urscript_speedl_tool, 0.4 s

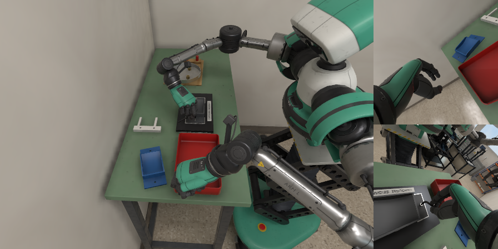R 2 619 674, 7 100 -6, 67 -9 -74, 0, tips 16 39 124, 24 54 126, 7 53 125, -10 43 56, -22 41 51. L 3 526 291, 0 100 -1, 100 0 -8, 21, tips 15 -29 124, 24 -65 125, 6 -64 125, -10 -40 66, -22 -39 60. Base. Camera 695, -1 71 71, 100 2 0

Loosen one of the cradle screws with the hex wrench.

speedl(in_tool([0.008, 0.037, 0.005, 0.02, 0.10, -1.28]), a=5) # right
rq_move(255) # right
set_thumb([0.000, 0.000, 0.000]) # right
set_index([0.000, 0.000, 0.000]) # right
set_middle([0.000, 0.000, 0.000]) # right
set_ring([0.000, 0.000, 0.000]) # right
set_little([0.000, 0.000, 0.000]) # right
speedl(in_tool([0.000, 0.000, 0.000, 0.00, 0.00, 0.00]), a=5) # left
rq_move(200) # left
set_thumb([0.000, 0.000, 0.000]) # left
set_index([0.000, 0.000, 0.000]) # left
set_middle([0.000, 0.000, 0.000]) # left
set_ring([0.000, 0.000, 0.000]) # left
set_little([0.000, 0.000, 0.000]) # left
set_base([0.000, 0.000, 0.000])
